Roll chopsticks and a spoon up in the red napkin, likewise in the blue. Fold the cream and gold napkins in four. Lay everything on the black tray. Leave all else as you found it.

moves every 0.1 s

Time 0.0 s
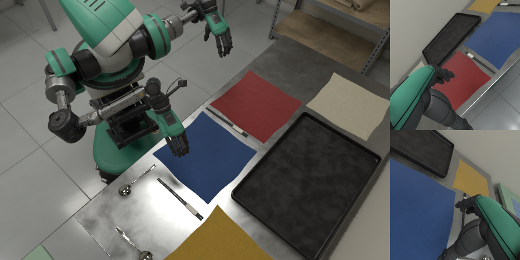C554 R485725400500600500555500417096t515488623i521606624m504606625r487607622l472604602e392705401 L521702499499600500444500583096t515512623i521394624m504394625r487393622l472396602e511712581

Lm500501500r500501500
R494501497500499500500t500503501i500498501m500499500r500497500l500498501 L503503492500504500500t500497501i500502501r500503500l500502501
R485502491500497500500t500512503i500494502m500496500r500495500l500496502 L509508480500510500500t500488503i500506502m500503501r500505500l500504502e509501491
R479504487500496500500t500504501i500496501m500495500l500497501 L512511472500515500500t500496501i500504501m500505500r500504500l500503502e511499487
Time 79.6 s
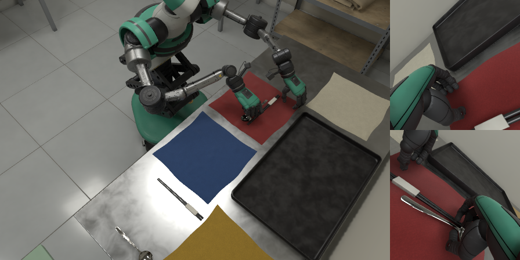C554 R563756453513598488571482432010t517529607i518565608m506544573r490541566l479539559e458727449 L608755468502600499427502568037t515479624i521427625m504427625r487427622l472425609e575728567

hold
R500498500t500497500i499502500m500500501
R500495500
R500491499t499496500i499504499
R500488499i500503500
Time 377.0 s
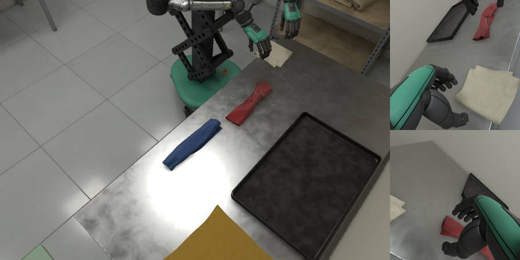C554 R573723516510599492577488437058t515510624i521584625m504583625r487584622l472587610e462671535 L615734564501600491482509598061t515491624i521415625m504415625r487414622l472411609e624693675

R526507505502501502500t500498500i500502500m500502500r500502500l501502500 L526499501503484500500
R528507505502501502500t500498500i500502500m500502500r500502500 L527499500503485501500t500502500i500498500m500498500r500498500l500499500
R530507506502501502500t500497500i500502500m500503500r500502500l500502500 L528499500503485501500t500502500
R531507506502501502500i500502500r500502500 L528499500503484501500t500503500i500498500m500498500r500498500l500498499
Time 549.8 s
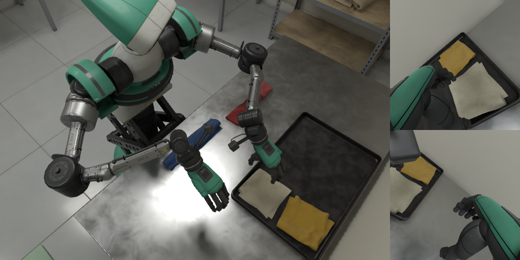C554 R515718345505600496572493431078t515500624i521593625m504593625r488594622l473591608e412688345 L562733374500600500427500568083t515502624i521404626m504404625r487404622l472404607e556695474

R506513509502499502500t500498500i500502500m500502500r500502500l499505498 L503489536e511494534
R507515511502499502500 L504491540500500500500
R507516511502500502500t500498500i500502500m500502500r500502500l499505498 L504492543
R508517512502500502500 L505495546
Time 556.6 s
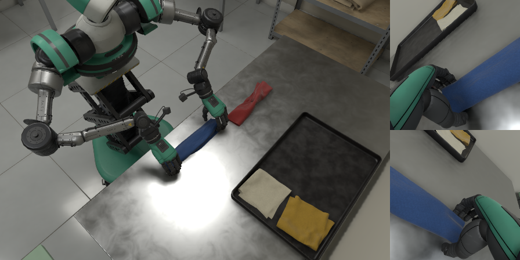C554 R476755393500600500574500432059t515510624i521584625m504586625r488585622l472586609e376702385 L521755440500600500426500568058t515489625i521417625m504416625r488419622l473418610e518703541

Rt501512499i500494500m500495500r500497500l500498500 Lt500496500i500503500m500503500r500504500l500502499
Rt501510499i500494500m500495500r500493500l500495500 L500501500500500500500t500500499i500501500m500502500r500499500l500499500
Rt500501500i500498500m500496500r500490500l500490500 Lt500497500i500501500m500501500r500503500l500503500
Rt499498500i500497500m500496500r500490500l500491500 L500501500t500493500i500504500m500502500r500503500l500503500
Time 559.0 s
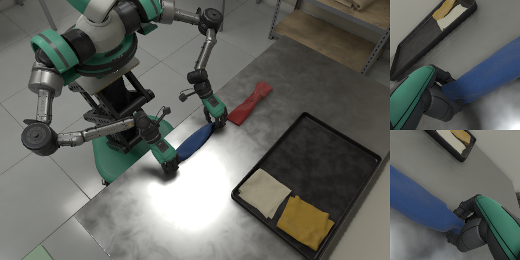C554 R476755393500600500574500432017t516533623i521565624m504566625r488563622l472565609e376702385 L521755440500600500426500568016t515464622i521435625m504431624r488435622l472433609e518703541

Rt500506499i500496500r500498500l501498500 Lm500502500r500502500
Rt500505499i500496499m500497500r500498500l500497500 Lt501496499m500502500l500502500
Ri500496499r500498500 Li500504499m500502500r500502500
Rt500504499i500496499m500497499r500498500l500498500 Lm500502500l501502500
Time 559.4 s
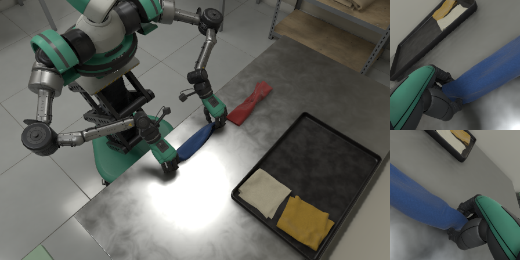C554 R476755393500600500574500432008t516539622i521561624m504563625r488561622l472562609e376702385 L521755440500600500426500568013t516463622i521437625m504433625r488437622l472435609e518703541

Rr500498500l500498500
Rm500498500r500498500 Lt500496499r500501500
Ll500501500
Rt500503499i500497499l500499500 Li499503499
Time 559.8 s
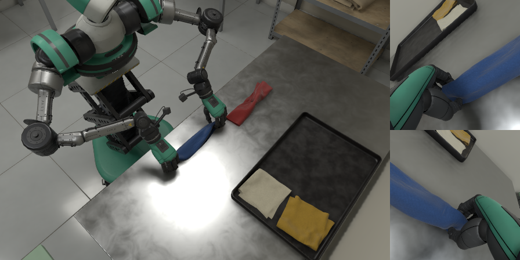C554 R476755393500600500574500432006t516540622i521560624m504561624r488559622l472560609e376702385 L521755440500600500426500568011t516462622i521437625m504434625r488439622l473437609e518703541

Rm500499500r500499500 Lm500502499
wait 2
Lm500501500
Rm500499500
hold
Ri499497500
Rl500499500
Rr500499500
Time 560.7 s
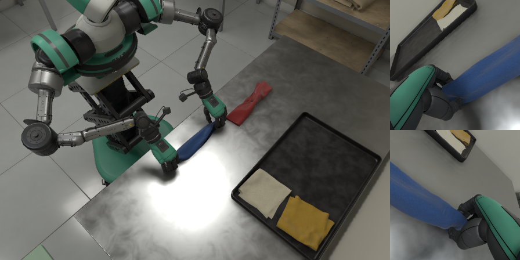C554 R476755393500600500574500432005t515540622i521559624m504560625r488558622l472559609e376702385 L521755440500600500426500568010t516462622i520438624m504435624r488439622l473437609e518703541

Rt501504499i500497499
R500500499
R500499499m500499499 L500500500
R500498500i500497499l500499500 L500498500
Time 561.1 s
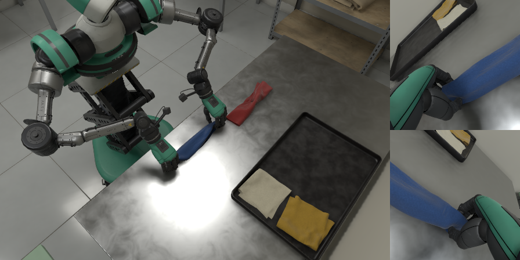C554 R476755393500600500574500432003t516541622i521559624m504560624r488557622l472559609e376702385 L521755440500600500426500568010t516462622i520438624m504435624r488439622l473437609e518703541

R500497500m500499500r500499500 L500497500
R500496500 L500496500i500503500
R500495500 L500496500r500501500
R500494500m500499500 L500495500t500498500i500503500m500501500l500501500
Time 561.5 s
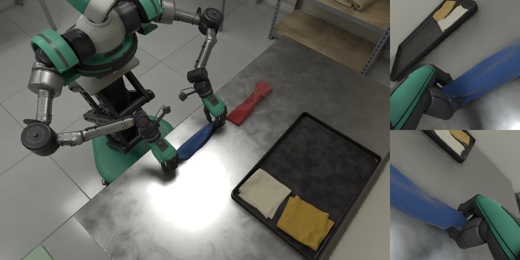C554 R476753393500600500574500432003t516541622i521559624m504559624r488556622l472558609e376701385 L521754440500600500426500568007t516460621i520440625m504436624r488439622l473437609e518702541

R500494500 L500494500t500498500r500501500
R500493500i500497499 L500493500t500498500m500501500r500501500l500501500
R499491500t500503499 L500492500t500497499i500502499m500502500r500502500l500502500
R499490500 L500490500i500503499
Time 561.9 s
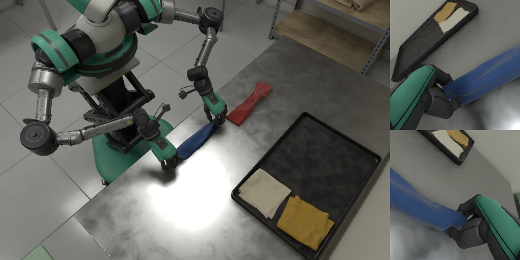C554 R476750393500600500574500432002t516541622i521558624m504559624r488556622l472558609e375701384 L521751440500600500426500568004t516458621i520441624m504438624r488441622l472439609e518702541

R500489500 L501488501
R500488500 L501488501t500498500
R500488500 L500488500
R500490500 L500490500m500501500r500501500
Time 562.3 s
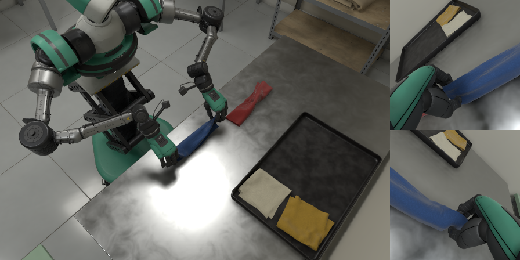C554 R476745393500600500574500432002t516541622i521558624m504559624r488556622l472558609e376699384 L521745440500600500426500568003t516458622i521441624m504438624r488442622l472440609e519700541

Lt500497499l500501500
Li500503499
Lm500501500
hold
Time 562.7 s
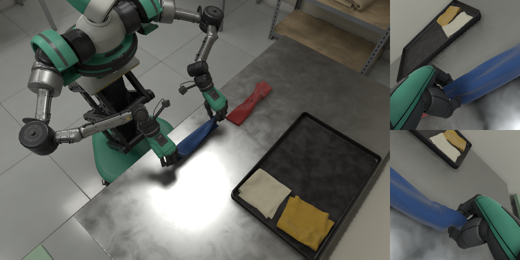C554 R477744393500600500574500432002t516541622i521558624m504559624r488556622l472558609e376699384 L521745440500600500426500567002t516458622i521441624m504439624r488443622l472441609e519700541

hold
R503494497 L503495497t500497499r500501500
R506490494 L506490494
R507488493 L507488493
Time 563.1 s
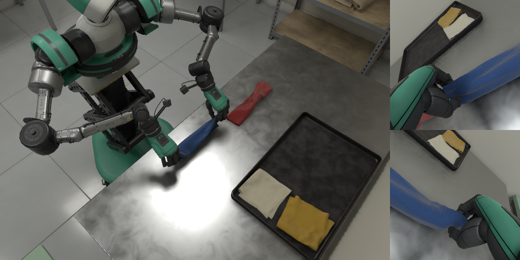C554 R478742391500600500574500432002t516541622i521558624m504559624r488556622l472558609e377698384 L523742438500600500426500567002t516458622i521441624m504439624r488443621l472441609e519699540

R507489493 L507489493l500501500
R507488493 L507488493
R507488493 L507488494e502492494
R507488494e506493499 L507488494
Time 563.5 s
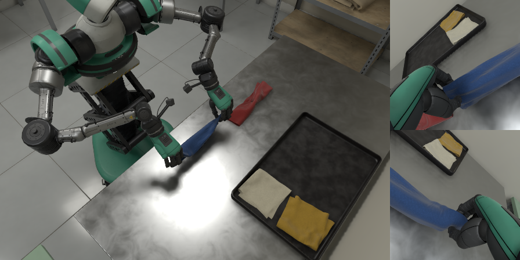C554 R481737388500600500574500432002t516541622i521558624m504559624r488556622l472558609e380697384 L526737435500600500426500567002t516458622i521441624m504439624r488444621l472442609e520697537

R507488494e506492499 L507488493
R508488493 L507488493
R507489493 L507489494
R507488493 L508489494
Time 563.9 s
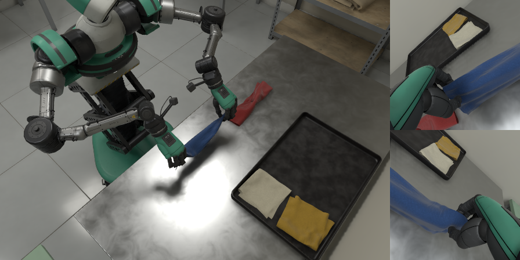C554 R485732385500600500574500432002t516541622i521558624m504559624r488556622l472558609e383694384 L529733432500600500426500567002t516458622i521441624m504439624r488444621l472442609e520695534

R507488494 L507488493i500504499
R507488493 L507488493
R507488493 L507488494
R507488493 L507488493m500501500
